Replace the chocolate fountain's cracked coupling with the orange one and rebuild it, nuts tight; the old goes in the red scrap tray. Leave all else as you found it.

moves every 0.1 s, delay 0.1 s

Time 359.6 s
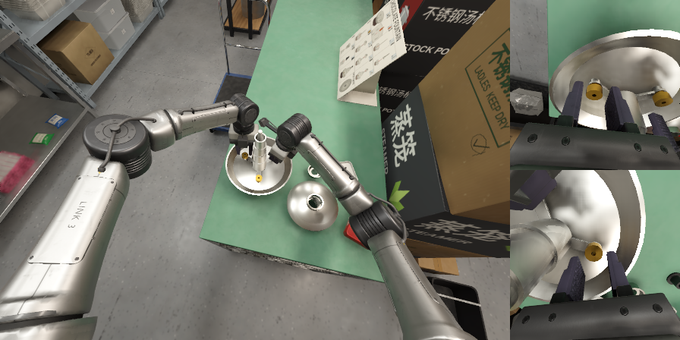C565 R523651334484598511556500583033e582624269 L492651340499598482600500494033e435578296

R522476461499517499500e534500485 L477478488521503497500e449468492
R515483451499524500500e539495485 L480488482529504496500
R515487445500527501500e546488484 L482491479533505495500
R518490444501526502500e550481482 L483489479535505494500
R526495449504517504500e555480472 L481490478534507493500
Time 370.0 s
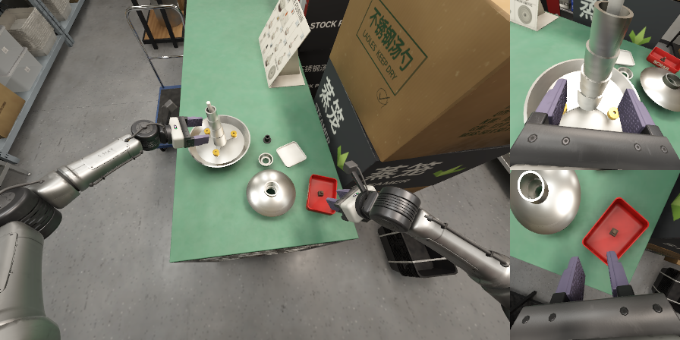C565 R563639290472588538580500560033e642607224 L458637351587532538540500408072e381599265

hold
hold
L508500491500497500500
L518500480500494500500
L528501468500490500500
L536500460500487500500
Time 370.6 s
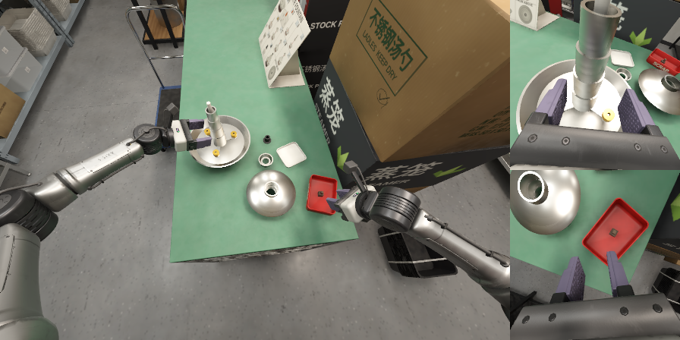C565 R563639290472588538580500560033e642607224 L461637347585532541543500410072e379598263

L541499455500486500500
L543499453500485500500e507476518
L542499453500484500500e515489520
L543501453500483501500e526505523
L545501456500481500500e538520525
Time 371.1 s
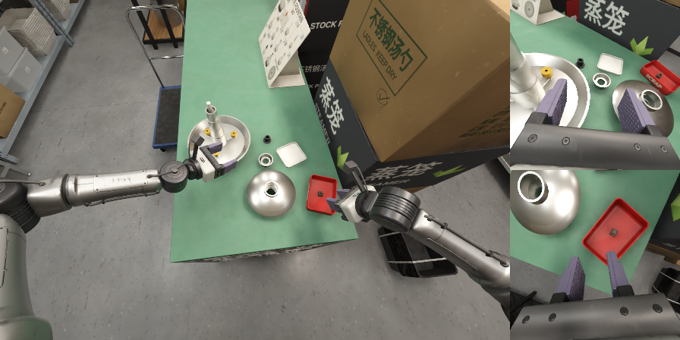C565 R563639290472588538580500560033e642607224 L483637324572532562565500424072e380590268

L547501458500479500500
L549501461500476500500
L548503464500475500500
L541513476500479500500
L531523490500485500500
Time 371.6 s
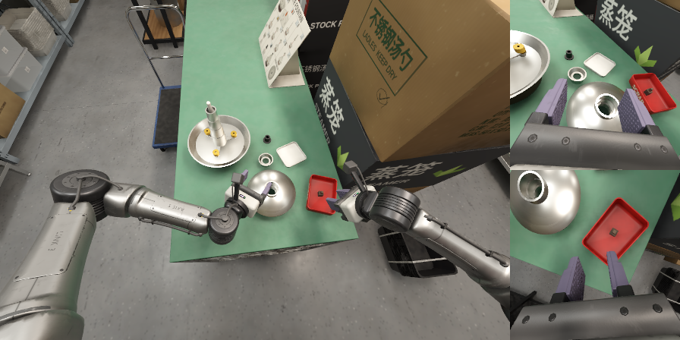C565 R563639290472588538580500560033e641607224 L507637303543532584589500455072e409608280

L517526502500492500500e530520496
L507523507
L501514506
hold
hold
